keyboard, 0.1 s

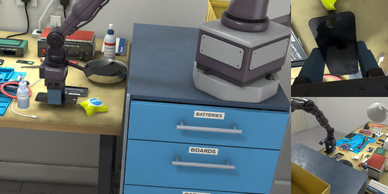R -212 674 1296, 0 100 0, -1 0 -100, 57. Camera 711, 4 45 89, 100 -8 0

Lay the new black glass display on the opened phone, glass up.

> d5 w22 x2
